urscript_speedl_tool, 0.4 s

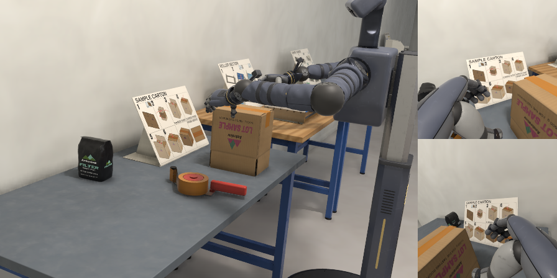R 278 375 2196, -40 56 -73, -92 -23 33, 66, tips 15 6 124, 21 88 126, 4 88 126, -12 88 122, -27 86 110. L 80 384 1780, 12 76 64, 83 28 -49, 63, tips 15 -8 125, 21 -85 126, 4 -86 125, -12 -87 122, -28 -88 109. Base. Camera 1446, 2 27 96, 100 -7 0

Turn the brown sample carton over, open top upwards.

speedl(in_tool([0.027, -0.014, 0.073, -0.07, 0.53, 0.01]), a=5) # right
rq_move(78) # right
set_thumb([0.000, 0.000, 0.000]) # right
set_index([0.000, 0.000, 0.000]) # right
set_middle([0.000, 0.000, 0.000]) # right
set_ring([0.000, 0.000, 0.000]) # right
set_little([0.000, 0.000, 0.000]) # right
speedl(in_tool([0.025, 0.016, 0.030, 0.06, 0.72, -0.07]), a=5) # left
rq_move(88) # left
set_thumb([0.000, 0.000, 0.000]) # left
set_index([0.000, 0.000, 0.000]) # left
set_middle([0.000, 0.000, 0.000]) # left
set_ring([0.000, 0.000, 0.000]) # left
set_little([0.000, 0.000, 0.000]) # left
set_base([0.000, 0.000, 0.000])
